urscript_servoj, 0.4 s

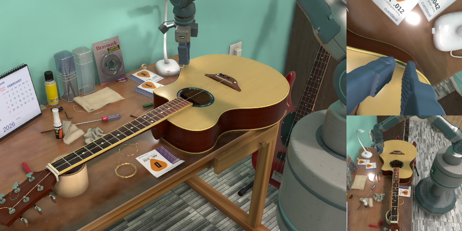R joints 3 50 81 -10 45 143, 698 -62 114, 8 -13 -99, 65 -75 15, 15. Torso joints 27. Camera -293 861 786, 62 -55 -56, -66 -76 1
servoj([0.0464, 0.8690, 1.4066, -0.1761, 0.7860, 2.5002])
rq_move(213)
set_torso([0.027])

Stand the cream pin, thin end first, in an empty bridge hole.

servoj([0.0472, 0.8768, 1.3796, -0.0772, 0.8432, 1.6854])
